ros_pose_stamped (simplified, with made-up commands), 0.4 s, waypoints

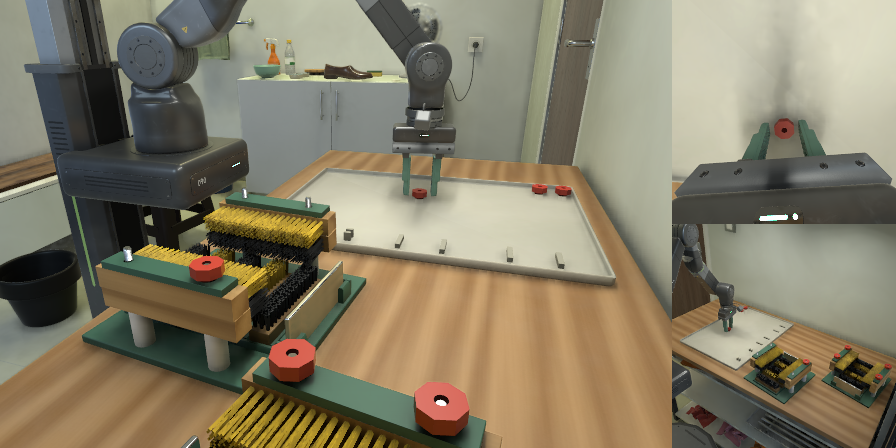R 574 54 24, 0 0 -100, -98 -20 0, 41. Base. Camera 693 -799 301, -30 88 -38, 95 32 -1
pose: {position: {x: 0.5736, y: 0.0537, z: 0.0244}, orientation: {x: 0.774, y: -0.633, z: 0.001, w: 0.002}}
gripper: {position: 0.0406}
base: {forward: 0.0000, left: 0.0000, turn_left: 0.000}

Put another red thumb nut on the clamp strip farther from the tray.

pose: {position: {x: 0.5732, y: 0.0537, z: 0.0198}, orientation: {x: 0.774, y: -0.633, z: 0.002, w: 0.001}}
gripper: {position: 0.0156}
base: {forward: 0.0000, left: 0.0006, turn_left: 0.001}
